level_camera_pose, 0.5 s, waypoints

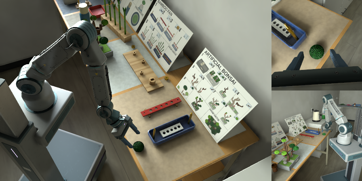R -2 1141 633, 59 76 -26, -40 -1 -92, 74. Base. Camera 1214, 1 77 64, 100 -1 0
R500785408559576474460499408074 B500500500

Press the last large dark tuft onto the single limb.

R502793407560576476463500407074 B500500501
